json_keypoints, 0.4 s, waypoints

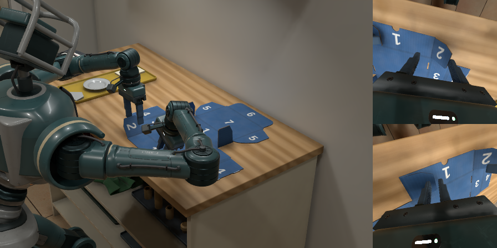R 417 -52 28, 2 47 -88, 2 88 47, 19. L 422 128 66, 0 -10 -99, 3 99 -10, 72. Base. Camera -378 -1295 964, 51 71 -50, 81 -58 0
{"right": {"points": [414.7, -108.3, 133.9, 416.2, -69.4, 18.8, 416.9, -35.1, 36.9]}, "left": {"points": [421.7, 140.3, 185.0, 422.9, 173.8, 61.0, 420.5, 82.6, 70.2]}, "base": [0.0, 0.0, 0.000]}

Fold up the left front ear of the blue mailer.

{"right": {"points": [415.0, -107.8, 126.8, 415.6, -69.4, 11.4, 416.7, -34.3, 29.9]}, "left": {"points": [420.5, 94.5, 195.2, 421.2, 111.2, 68.2, 418.7, 23.6, 88.5]}, "base": [-0.2, 0.3, 0.000]}
